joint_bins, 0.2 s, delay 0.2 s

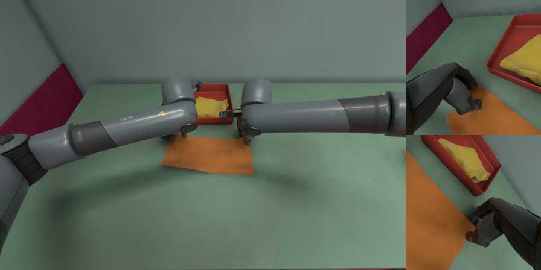R joints 79 62 -92 114 61 -69 72, 557 -150 31, -28 -17 -95, 96 1 -28, 22, tips 17 28 124, 25 67 124, 6 66 125, -14 66 121. L joints 57 43 -63 108 49 -103 133, 570 87 46, -2 -28 -96, -47 -84 25, 34, tips 17 -21 123, 26 -72 124, 6 -72 125, -15 -72 121. Torso joints 583. Base. Head 0 49. Camera 128 0 535, 66 0 -75, 0 -100 0

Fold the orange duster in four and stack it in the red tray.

131 130 126 127 127 135 129 58 128 128 128 128 128 128 128 128 128 128 128 128 128 133 130 134 128 127 124 92 128 128 128 128 128 128 128 128 128 128 128 128 129 128 128 128 128 128
